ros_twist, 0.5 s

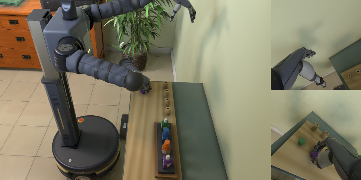R 433 -42 42, 0 -1 -100, 100 -6 0, 16, tips 15 33 123, 23 64 125, 6 64 125, -10 40 63, -21 39 57. L 625 76 450, 0 0 -100, -100 0 0, 96, tips 15 12 123, 21 -106 124, 4 -106 125, -13 -107 122, -28 -104 102. Base. Camera 399 -1105 985, -1 75 -66, 100 3 2

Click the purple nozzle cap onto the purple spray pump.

right_twist: {linear: {x: 0.014, y: -0.073, z: 0.057}, angular: {x: 0.00, y: 0.00, z: -0.03}}
right_gripper: {position: 0.001}
right_thumb: {thumb_x: 0.000, thumb_y: -0.013, thumb_z: 0.006}
right_index: {index_x: 0.000, index_y: 0.003, index_z: 0.001}
right_middle: {middle_x: 0.000, middle_y: 0.003, middle_z: 0.001}
right_ring: {ring_x: 0.000, ring_y: 0.001, ring_z: -0.008}
right_little: {little_x: 0.000, little_y: -0.001, little_z: -0.005}
left_twist: {linear: {x: 0.000, y: 0.000, z: 0.000}, angular: {x: 0.00, y: 0.00, z: 0.00}}
left_gripper: {position: 0.096}
left_thumb: {thumb_x: 0.000, thumb_y: 0.000, thumb_z: 0.000}
left_index: {index_x: 0.000, index_y: 0.000, index_z: 0.000}
left_middle: {middle_x: 0.000, middle_y: 0.000, middle_z: 0.000}
left_ring: {ring_x: 0.000, ring_y: 0.000, ring_z: 0.000}
left_little: {little_x: 0.000, little_y: 0.000, little_z: 0.000}
cmd_vel: {linear: {x: 0.000, y: 0.000}, angular: {z: 0.000}}
